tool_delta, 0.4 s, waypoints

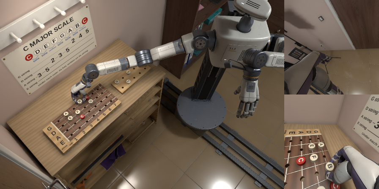R -371 1343 738, 4 92 -39, -99 0 -11, 14, tips 15 26 124, 15 67 125, 7 45 63, -10 43 56, -22 41 51. L 440 969 522, 0 100 0, 5 0 100, 96, tips 15 12 123, 21 -106 124, 4 -106 125, -13 -107 122, -28 -104 102. Base. Camera 1400, 1 86 51, 100 -1 0

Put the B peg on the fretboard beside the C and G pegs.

R512490474504492502515t500490500i500511500m500498508r500498505l500498505 L500500500 B500500500
